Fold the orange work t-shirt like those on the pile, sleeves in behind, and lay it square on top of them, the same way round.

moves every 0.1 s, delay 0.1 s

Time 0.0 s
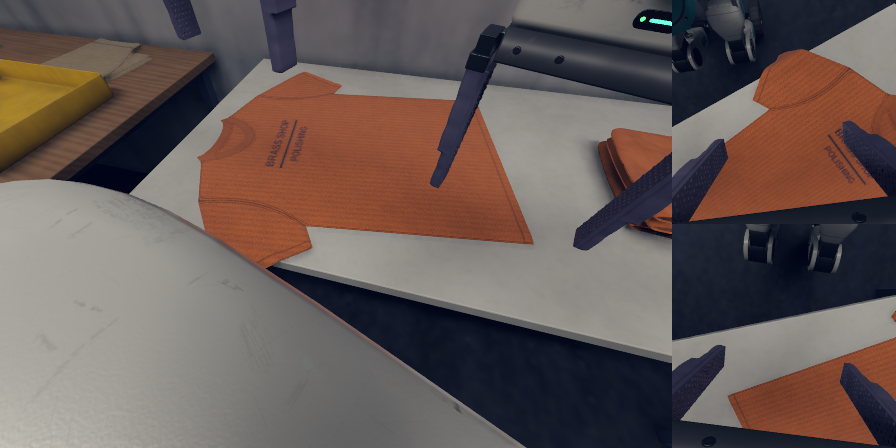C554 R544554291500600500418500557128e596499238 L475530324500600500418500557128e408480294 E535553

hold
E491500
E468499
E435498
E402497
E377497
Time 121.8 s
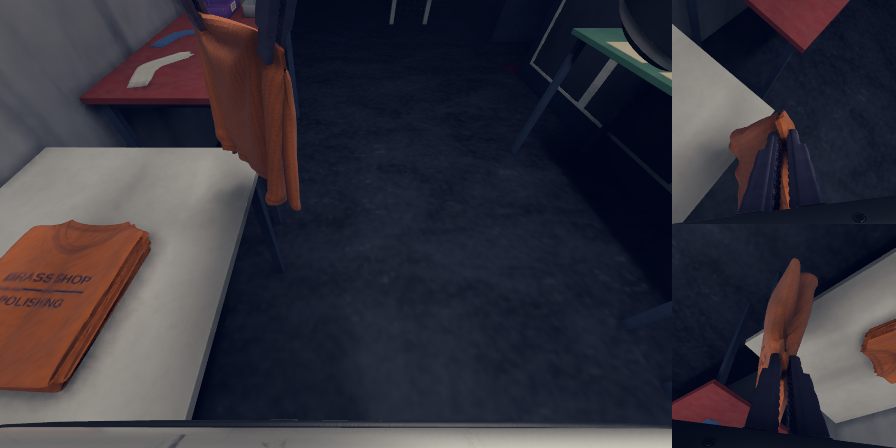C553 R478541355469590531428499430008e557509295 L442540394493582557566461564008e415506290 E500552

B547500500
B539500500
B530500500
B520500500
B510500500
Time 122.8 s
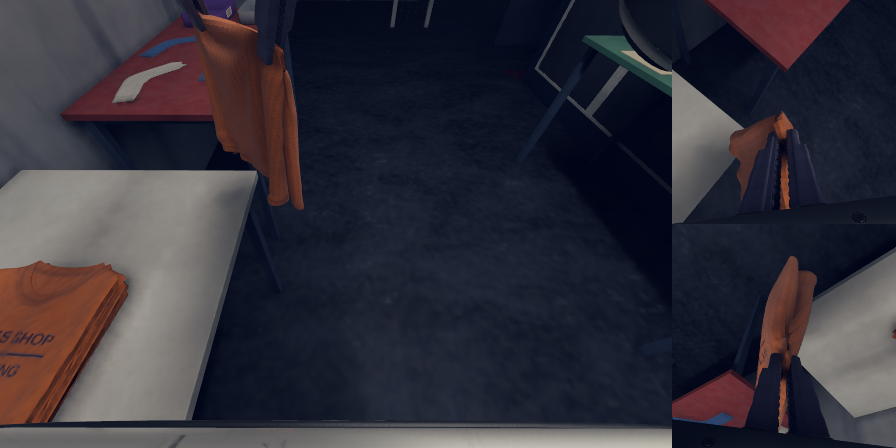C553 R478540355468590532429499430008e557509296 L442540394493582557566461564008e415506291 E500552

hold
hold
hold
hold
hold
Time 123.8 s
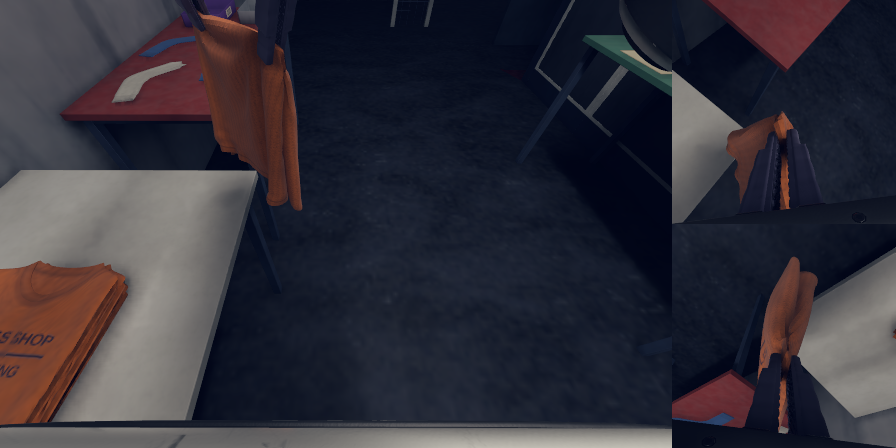C553 R478540355468590531428499430008e557509295 L442540394493582557566461564008e415506290 E500552

hold
hold
hold
hold
hold
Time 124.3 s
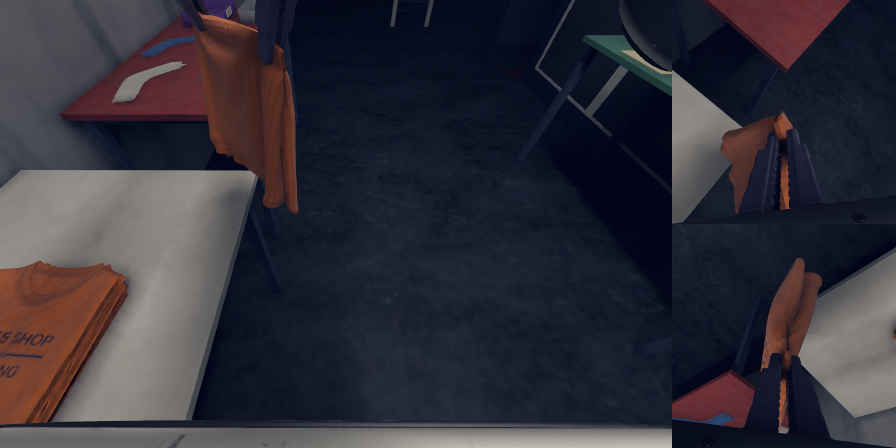C553 R478540355468590531429499430008e557509295 L442540394493582557566461564008e415506290 E500552

hold
hold
hold
hold
hold
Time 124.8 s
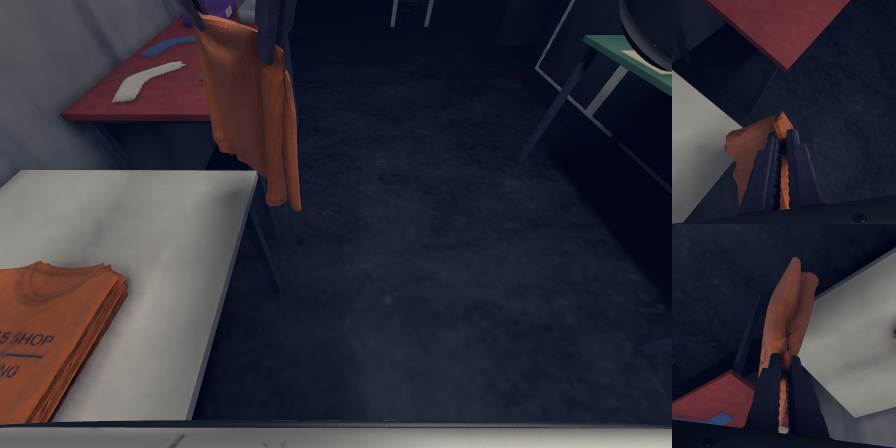C553 R478540355468590531429499430008e557509295 L442540394493582557566461564008e415506290 E500552

hold
hold
hold
B500500503
B502500512
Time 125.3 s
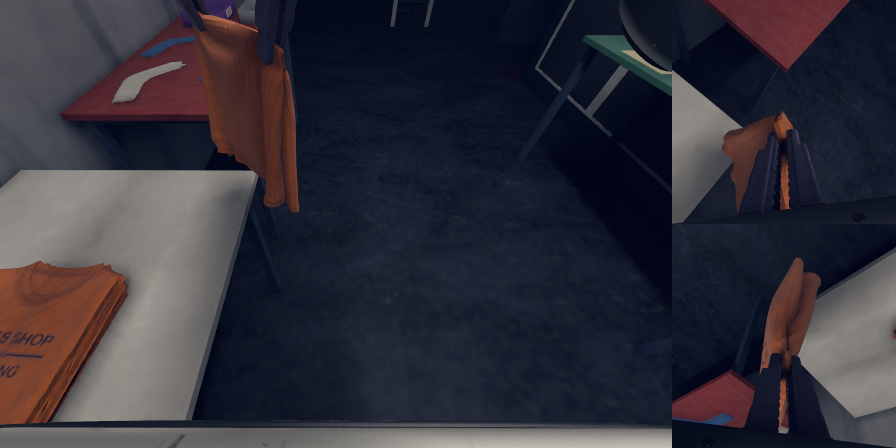C553 R478540355468590531429499430008e557509295 L442540394493582557566461564008e415506291 E500552

B505500524
R498500500 L498500500 B508500536
B510501546
R498500500 L498500500 B513501556
B514501564
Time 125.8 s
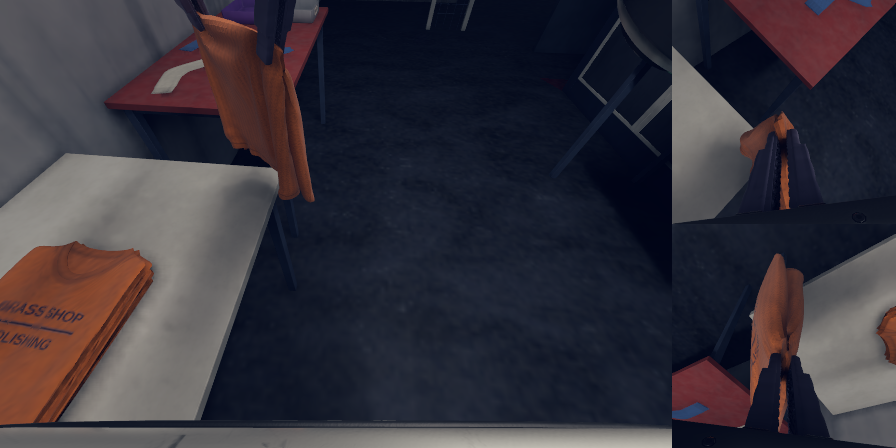C553 R477540355468590531428499430008e559509294 L441540394493582557566461564008e416506291 E500552

B515501570
L499500499 B516501574
R499499499 B517501576
B517501577
B517501576
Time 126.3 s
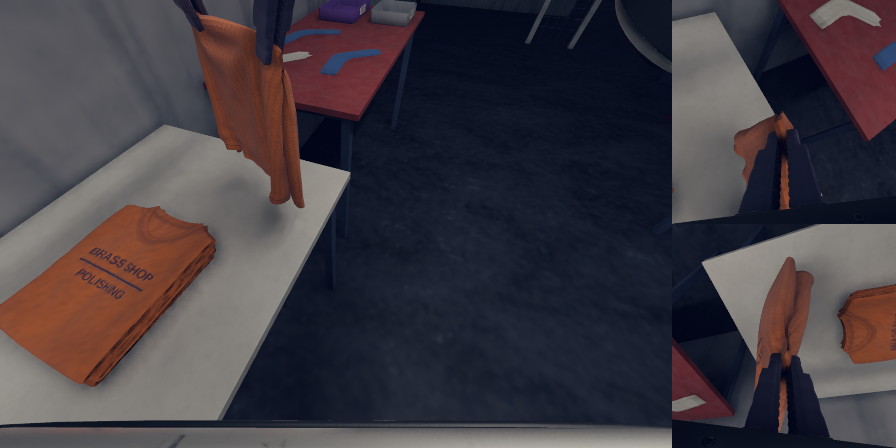C553 R477540355469590531428499430008e556509295 L441540394493582557567461564008e414506290 E500552

B516501573
L500500500500499500500 B515501568
B514501561
B512501553
L501499500 B509500543
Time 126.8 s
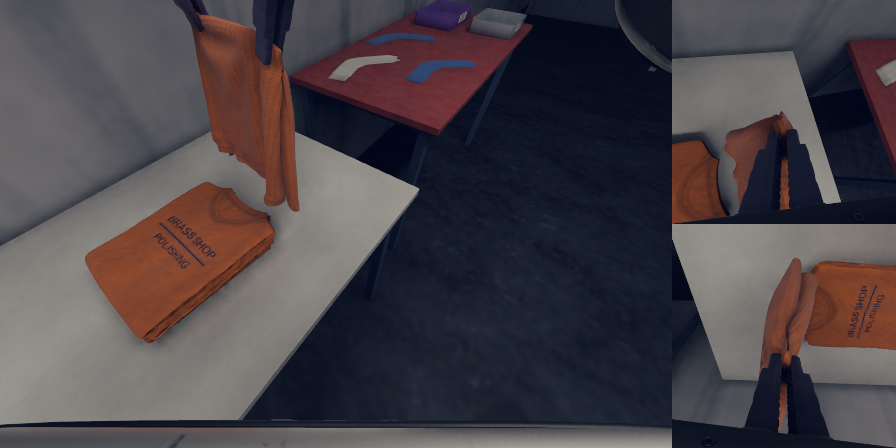C553 R477540355469590531428500430008e558509293 L441540394493582557566461564008e416506291 E500552

R501500499 B507500532
R502499499 L502499499 B504500521
L503500500 B502500509
R502499500 L502500500
hold
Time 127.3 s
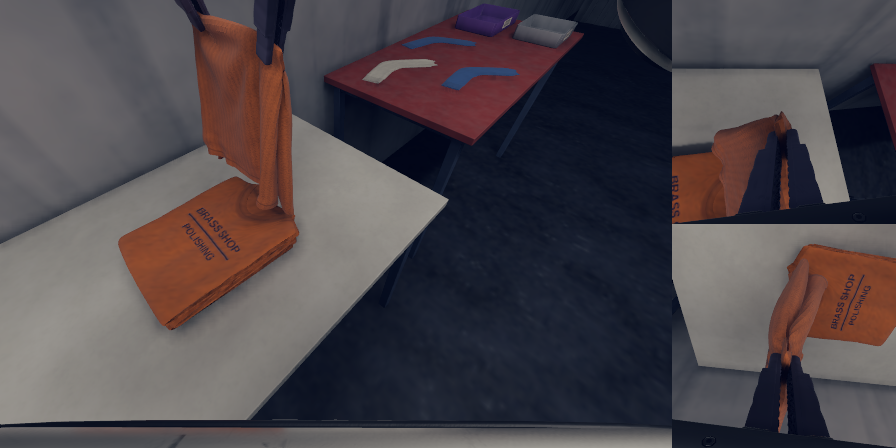C553 R477540355469590532428500430008e557509295 L442540394493582557566461564008e415506290 E500552

R501500500
hold
hold
hold
hold
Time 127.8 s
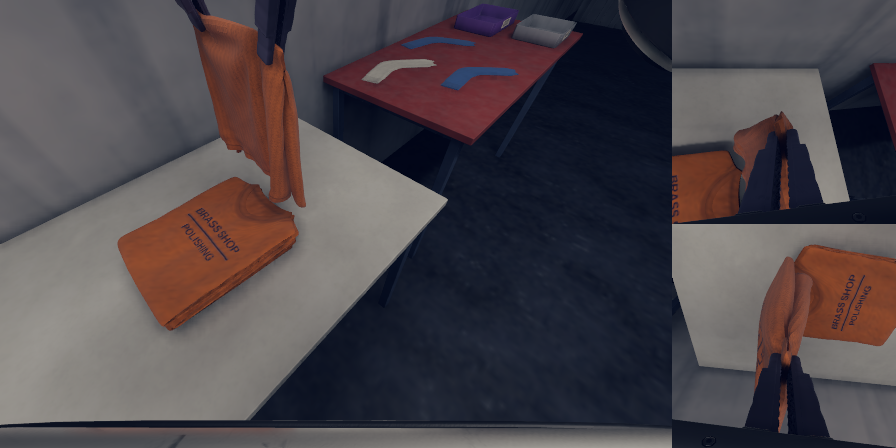C553 R478541355469590532428499430008e557509295 L442540394493582557566461564008e415506290 E500552

hold
hold
hold
hold
hold
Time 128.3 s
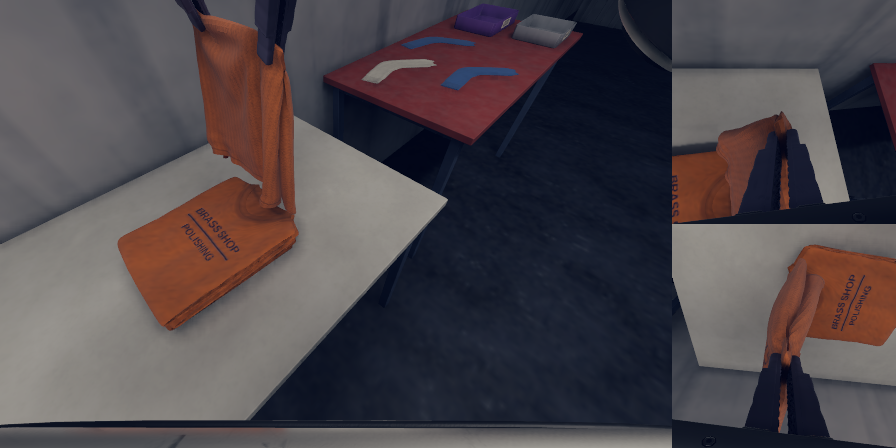C553 R478540355469590532428499430008e557509295 L442540394493582557566461564008e415506290 E500552

hold
hold
hold
hold
hold
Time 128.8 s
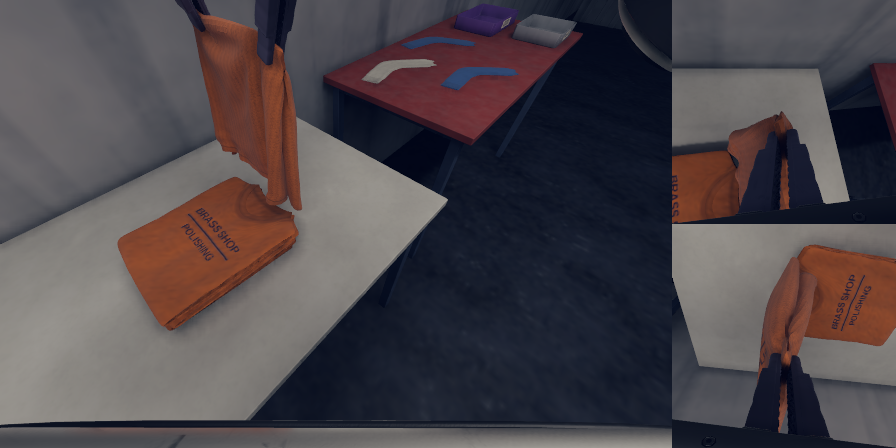C553 R478540355469590532428499430008e557509295 L442540394493582557566461564008e415506290 E500552

hold
hold
hold
hold
hold
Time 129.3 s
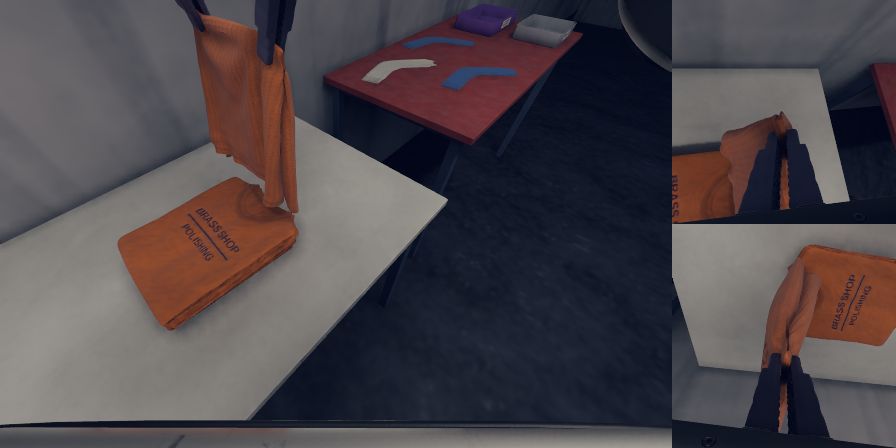C553 R478540355469590532428499430008e557509295 L442540394493582557566461564008e415506290 E500552

hold
hold
hold
hold
hold
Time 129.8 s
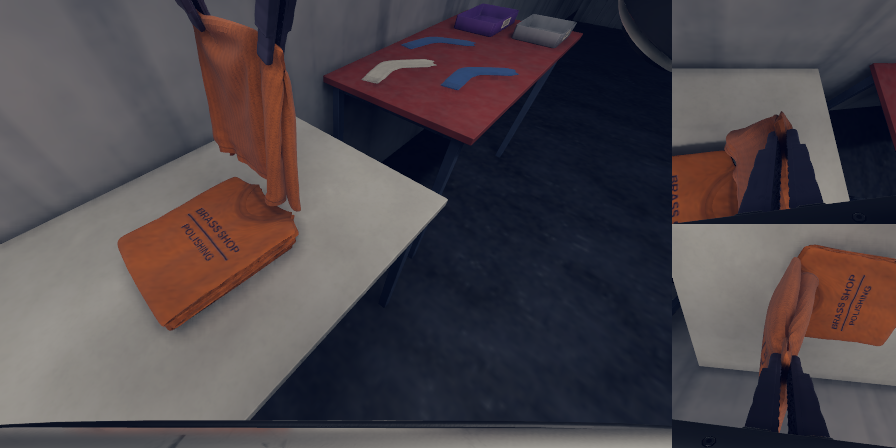C553 R478540355469590532428499430008e557509295 L442540394493582557566461564008e415506290 E500552

hold
hold
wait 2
R502502501 L501502501
R504504502500500499500 L503504502
R505505503 L504505502500500499500
